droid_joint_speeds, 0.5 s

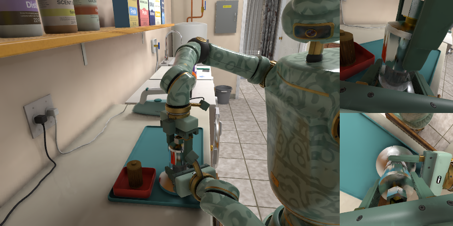R joints 123 5 -105 89 -96 93 -168, 473 35 112, -1 1 -100, -63 78 1, 61. L joints 29 36 -35 123 -123 42 -37, 476 29 54, 41 -89 -22, -91 -42 0, 60. Torso joints 237. Base. Camera 492 600 470, 1 -92 -38, -100 0 -3

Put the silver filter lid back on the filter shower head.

[-0.02, 0.00, 0.02, -0.01, -0.02, 0.03, 0.79, 0.53, 0.00, 0.00, 0.00, 0.00, 0.00, 0.00, 0.00, 0.51, 0.000, 0.000, 0.000, 0.000]
